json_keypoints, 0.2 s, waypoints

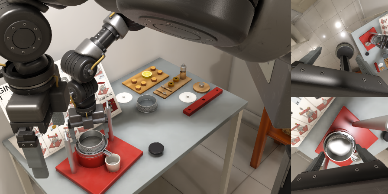R 591 -142 114, 0 0 -100, -97 -23 0, 98. L 547 284 518, 0 0 -100, 0 -100 0, 110. Base. Camera 375 672 909, 2 -79 -61, -100 -1 -2
{"right": {"points": [590.4, -141.8, 233.6, 648.4, -128.1, 113.9, 533.5, -155.4, 113.4]}, "left": {"points": [547.4, 284.0, 637.5, 547.2, 218.9, 517.6, 547.2, 348.9, 517.5]}, "base": [0.0, 0.0, 0.000]}

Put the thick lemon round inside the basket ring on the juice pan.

{"right": {"points": [580.6, -151.8, 273.6, 639.6, -144.7, 153.9, 522.5, -159.0, 153.4]}, "left": {"points": [547.0, 282.9, 636.9, 546.9, 217.9, 516.9, 546.9, 347.9, 516.9]}, "base": [0.1, 0.0, -0.001]}
